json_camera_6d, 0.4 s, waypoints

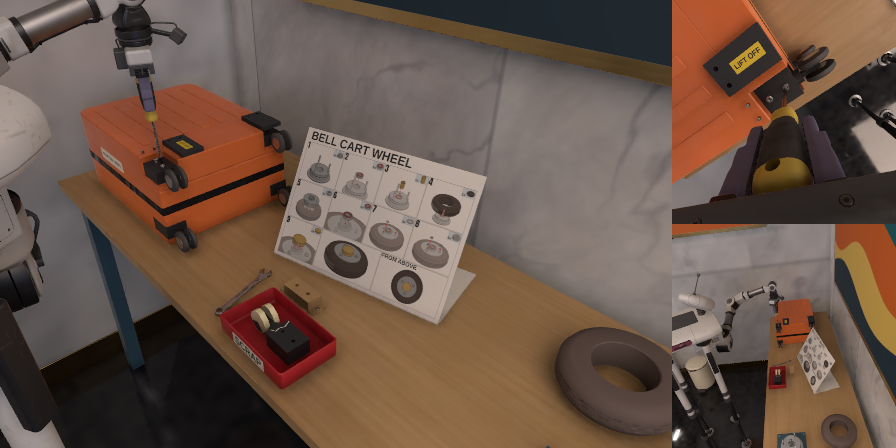R -394 -256 1126, 1 84 55, 35 51 -79, 33. Base. Camera 745, 0 -84 -55
{"arm": {"position": [-0.394, -0.256, 1.126], "rotation": [0.937, -0.198, 0.290, 0.351, 0.510, -0.785], "gripper": 0.033}, "base": [0.000, 0.000, 0.000]}

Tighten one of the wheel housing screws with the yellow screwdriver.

{"arm": {"position": [-0.394, -0.254, 1.123], "rotation": [0.203, -0.540, 0.817, 0.979, 0.107, -0.173], "gripper": 0.001}, "base": [0.000, 0.000, 0.000]}
